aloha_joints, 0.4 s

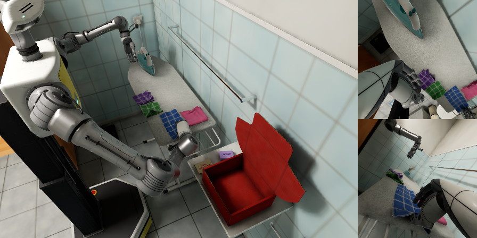R joints 43 48 -87 86 11 23 39, 576 -64 53, 13 52 -84, 20 82 54, 28, tips 15 28 134, 25 72 135, 7 71 135, -12 71 131. L joints 8 69 5 100 102 -98 107, 503 483 261, 0 -93 -38, 1 -38 93, 22, tips 15 -31 134, 25 -69 136, 7 -70 135, -11 -70 131. Torso joints 898. Base. Camera 283 -881 999, 24 67 -70, 92 -39 -6
[0.135, 1.209, 0.089, 1.750, 1.776, -1.713, 1.862, 0.21, 0.015, -0.031, 0.134, 0.025, -0.069, 0.136, 0.007, -0.070, 0.135, -0.011, -0.070, 0.131, 0.749, 0.837, -1.510, 1.509, 0.188, 0.401, 0.680, 0.27, 0.015, 0.028, 0.134, 0.025, 0.072, 0.135, 0.007, 0.071, 0.135, -0.012, 0.071, 0.131, 0.898, 0.000, 0.000, 0.000]

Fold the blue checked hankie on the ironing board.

[0.135, 1.209, 0.089, 1.749, 1.776, -1.713, 1.862, 0.21, 0.015, -0.032, 0.134, 0.025, -0.069, 0.136, 0.007, -0.070, 0.135, -0.011, -0.070, 0.131, 0.809, 0.843, -1.572, 1.505, 0.173, 0.411, 0.716, 0.14, 0.016, 0.035, 0.134, 0.025, 0.066, 0.135, 0.007, 0.064, 0.135, -0.012, 0.064, 0.131, 0.898, 0.000, 0.000, 0.000]
